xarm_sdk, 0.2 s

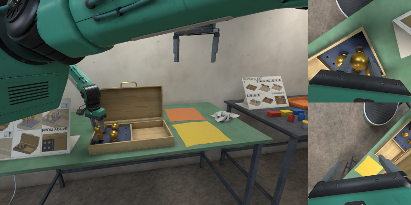R 406 -435 477, 0 0 -100, 0 100 0, 110. L 381 56 113, 8 1 -100, -1 100 1, 48. Base. Camera -116 -583 494, 82 48 -30, 50 -87 -2
right.set_servo_cartesian([406.2, -434.9, 476.9, 179.9, -0.1, -180.0])
right.set_gripper_position(850)
left.set_servo_cartesian([381.1, 55.9, 112.5, 179.5, 4.7, -179.4])
left.set_gripper_position(372)
base.move(0.0, 0.0, 0.0)

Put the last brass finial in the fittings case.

left.set_servo_cartesian([381.1, 54.9, 102.0, 179.7, 4.7, -179.4])
left.set_gripper_position(327)
